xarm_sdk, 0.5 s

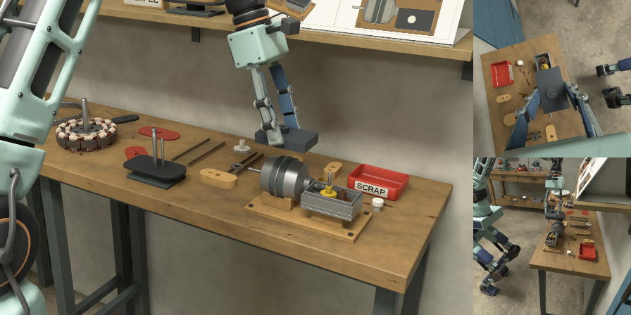R 584 -83 180, 1 -36 -93, -100 -1 0, 59. Base. Camera -235 -473 511, 79 47 -40, 52 -86 2
arm.set_servo_cartesian([584.5, -83.4, 180.1, -179.9, -20.9, -89.3])
arm.set_gripper_position(363)
base.move(0.0, 0.0, 0.0)

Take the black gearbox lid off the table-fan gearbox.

arm.set_servo_cartesian([561.4, 22.0, 147.9, -180.2, -20.7, -89.3])
arm.set_gripper_position(305)
base.move(0.1, 0.0, 0.0)
